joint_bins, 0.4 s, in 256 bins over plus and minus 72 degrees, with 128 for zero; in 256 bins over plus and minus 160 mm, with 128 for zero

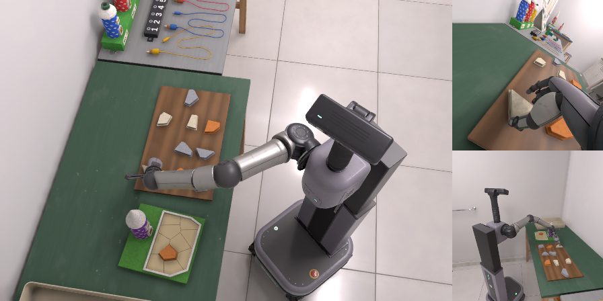R joints 105 1 -46 66 4 -51 126, 498 -490 959, 22 -26 -94, -77 -64 0, 38, tips 12 5 104, 13 74 105, 5 36 62, -8 34 55. Torso joints 830. Base. Camera 700 300 2614, -26 -37 -89, -80 60 -1

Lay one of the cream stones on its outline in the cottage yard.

125 128 128 128 128 130 129 94 128 133 128 128 122 128 128 128 128 128 128 128 128 128 128 128
